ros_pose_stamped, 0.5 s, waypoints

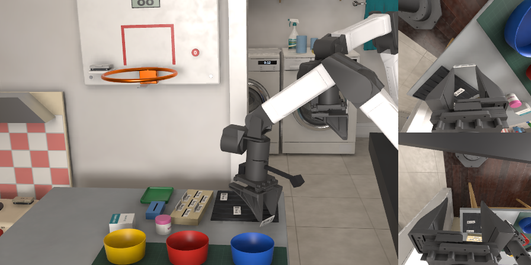R 268 -59 200, -4 -2 -100, -3 100 -2, 75. L 461 214 51, 8 -4 -100, 54 84 1, 49. Camera 335 1395 603, 23 -93 -27, -97 -24 -3
right_pose: {position: {x: 0.2676, y: -0.0589, z: 0.2000}, orientation: {x: 0.013, y: -1.000, z: 0.009, w: 0.018}}
right_gripper: {position: 0.0750}
left_pose: {position: {x: 0.4611, y: 0.2144, z: 0.0506}, orientation: {x: 0.281, y: 0.959, z: -0.007, w: 0.043}}
left_gripper: {position: 0.0487}

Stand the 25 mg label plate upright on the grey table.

right_pose: {position: {x: 0.2677, y: -0.0589, z: 0.2000}, orientation: {x: 0.013, y: -1.000, z: 0.009, w: 0.018}}
left_pose: {position: {x: 0.4591, y: 0.2062, z: 0.0403}, orientation: {x: 0.467, y: 0.875, z: 0.066, w: -0.110}}
left_gripper: {position: 0.0387}
